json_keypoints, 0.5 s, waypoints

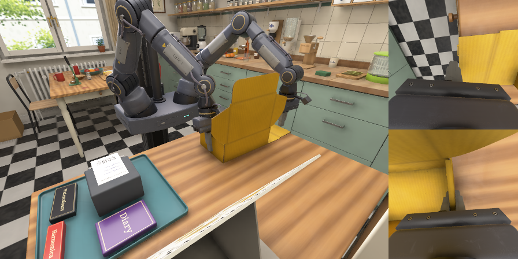R 519 -49 28, 22 -2 -97, -8 -100 0, 9. L 552 342 16, -2 5 -100, -22 -97 -5, 0. Base. Camera 947 -424 419, -72 50 -49, 58 81 -2
{"right": {"points": [492.3, -46.0, 144.7, 520.2, -34.1, 27.7, 517.8, -63.3, 27.8]}, "left": {"points": [554.0, 335.6, 136.0, 549.5, 332.2, 15.7, 554.0, 351.7, 16.7]}, "base": [0.0, 0.0, 0.000]}

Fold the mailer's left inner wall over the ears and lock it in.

{"right": {"points": [491.9, -45.1, 139.8, 519.4, -33.8, 22.7, 517.2, -60.8, 22.7]}, "left": {"points": [524.7, 340.1, 159.5, 545.7, 321.1, 42.4, 549.7, 341.1, 41.7]}, "base": [0.0, 0.1, 0.000]}
